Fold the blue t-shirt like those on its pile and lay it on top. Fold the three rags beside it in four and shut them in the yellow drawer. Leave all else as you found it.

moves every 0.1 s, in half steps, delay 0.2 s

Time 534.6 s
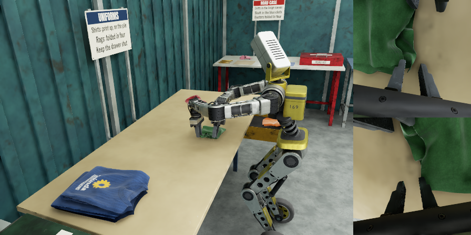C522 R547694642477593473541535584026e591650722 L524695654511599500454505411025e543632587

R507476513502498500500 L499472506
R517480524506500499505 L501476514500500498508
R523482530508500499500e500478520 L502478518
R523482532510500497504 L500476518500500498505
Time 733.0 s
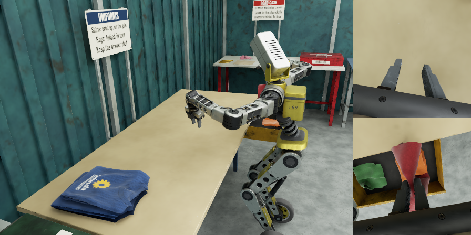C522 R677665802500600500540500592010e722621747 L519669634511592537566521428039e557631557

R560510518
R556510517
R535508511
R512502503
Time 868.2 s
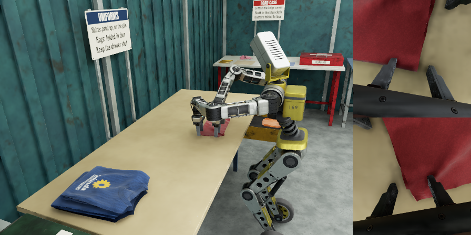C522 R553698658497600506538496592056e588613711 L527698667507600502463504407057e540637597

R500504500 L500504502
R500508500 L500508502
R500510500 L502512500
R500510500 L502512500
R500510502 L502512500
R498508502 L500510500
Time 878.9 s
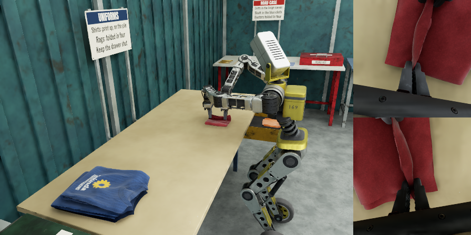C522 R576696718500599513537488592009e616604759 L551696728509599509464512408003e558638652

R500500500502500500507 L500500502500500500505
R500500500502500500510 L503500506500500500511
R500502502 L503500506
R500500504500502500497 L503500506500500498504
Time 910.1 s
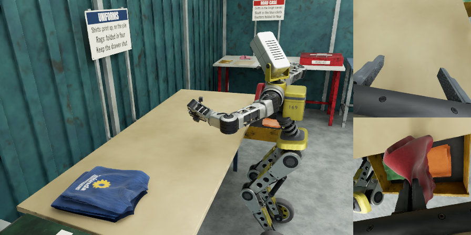C522 R673663799486594469538534586003e716625755 L531674658529571564581518444100e554638562

R541514512e505476489
R543514512e503476492
R541514512e501480494
R533526511e500488498
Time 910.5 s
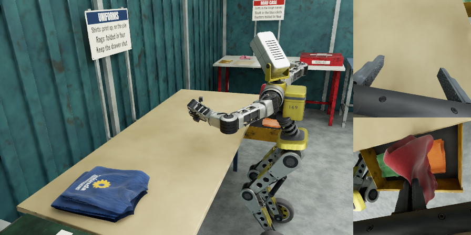C522 R683666802486594469538534586003e717620752 L531674658529571564581518444100e554638562

R525542510
R519550510
R519550508
R519550508
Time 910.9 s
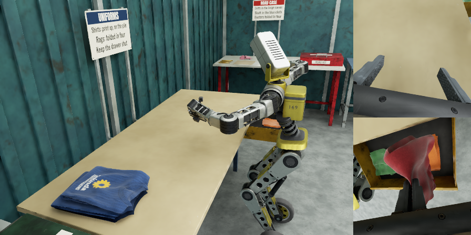C522 R689673804486594469538534586003e717619753 L531674658529571564581518444100e554638562

R517548508
R513548509
R509546509
R505546510
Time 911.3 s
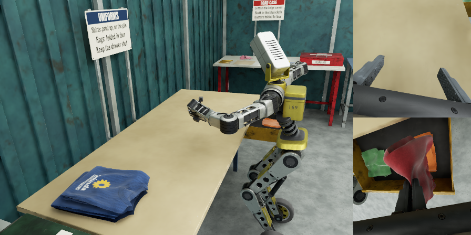C522 R693684806486594469538534586003e716622754 L531674658529571564581518444100e554638562

R505546510
R505544510
R505542508502500500500
R503526506
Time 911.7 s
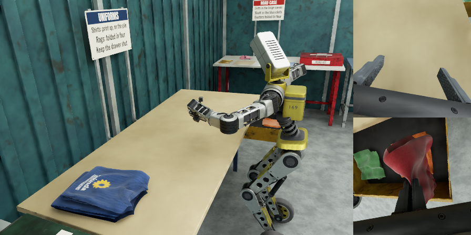C522 R695694808486594469538534586003e714625757 L531674658529571564581518444100e554638562

R502508502
hold
hold
hold
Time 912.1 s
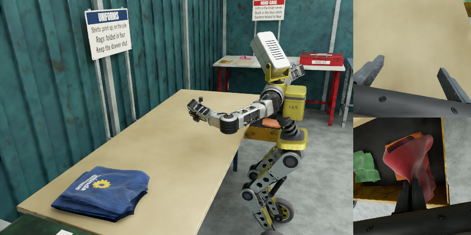C522 R695699809486594469538534586003e713626758 L531674658529571564581518444100e554638562

hold
hold
hold
hold
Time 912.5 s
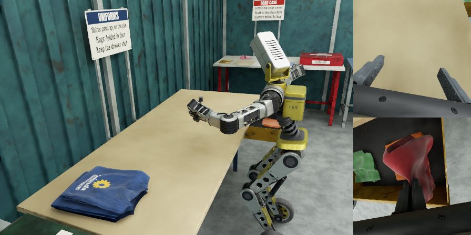C522 R695699809486594469538534586003e713626758 L531674658529571564581518444100e554638562

hold
hold
hold
hold
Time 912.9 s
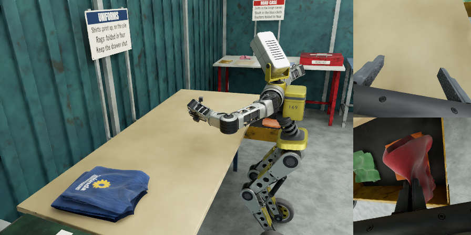C522 R695699809486594469538534586003e713626758 L531674658529571564581518444100e554638562

hold
hold
hold
hold
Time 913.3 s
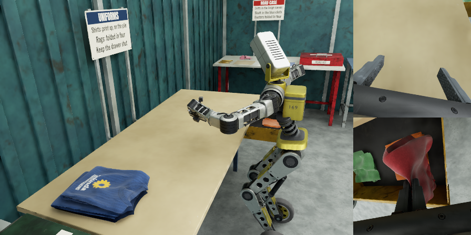C522 R695699809486594469538534586003e713626758 L531674658529571564581518444100e554638562

hold
R498510498
R498522496
R497526494498500500500
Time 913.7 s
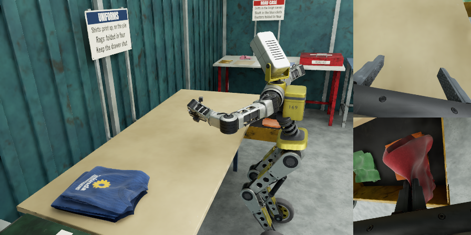C522 R695699809486594469538534586003e713626758 L531674658529571564581518444100e554638562

R497524494
R497518490
R494514484
R494510482
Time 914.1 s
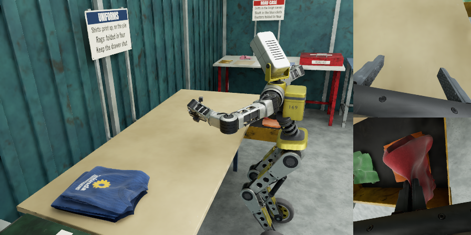C522 R695704808486594468538535586003e713627758 L531674658529571564581518444100e554638562

R492510483
R492510485
R494510484
R494508482
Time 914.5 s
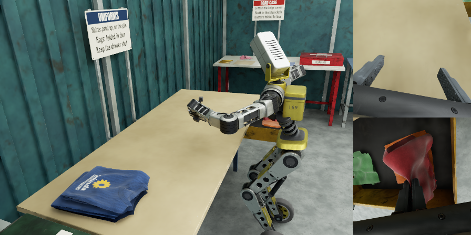C522 R693706804486594468538534586003e715627756 L531674658529571564581518444100e554638562

R492508479
R490510479502500500500
R490510479
R490510479
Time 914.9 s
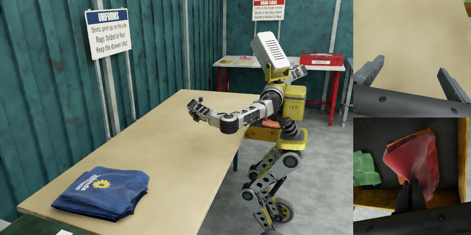C522 R691708800486594469538534586003e717626754 L531674658529571564581518444100e554638562

R492510479502500500500
R492510481
R492510483502500498500
R492510485502500498500
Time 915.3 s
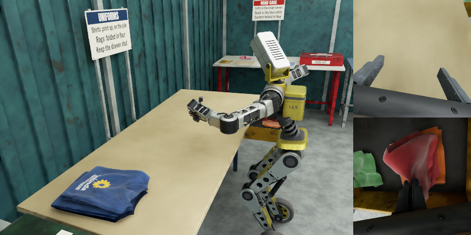C522 R689711795486594470538533586003e719625752 L531674658529571564581518444100e554638562

R494510484
R494512484502500500500
R492512485504500500500
R492512483
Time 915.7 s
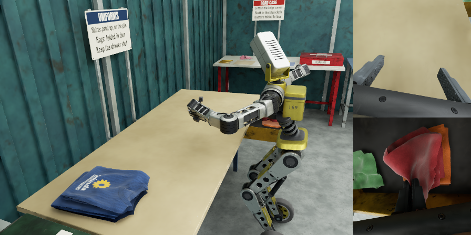C522 R688713792487595471539532587003e719624751 L531674658529571564581518444100e554638562

R494510484502500498500
R497506490
hold
hold
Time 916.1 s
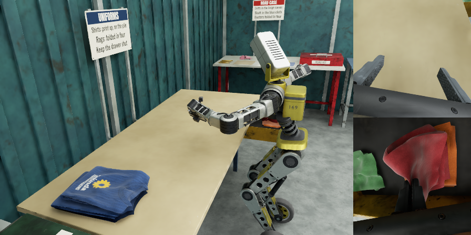C522 R686715789488595473539530587003e720624749 L531674658529571564581518444100e554638562

hold
R495504494
R493510489
R494514484
R494514484
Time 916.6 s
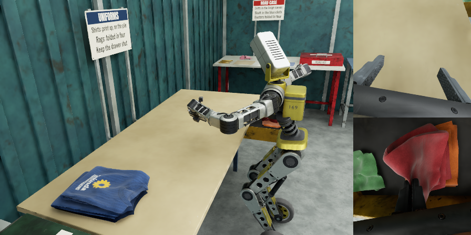C522 R686716788488595473539530587003e720624749 L531674658529571564581518444100e554638562

R494512484502500502500
R492512485
R492512485e505506493
R492514485
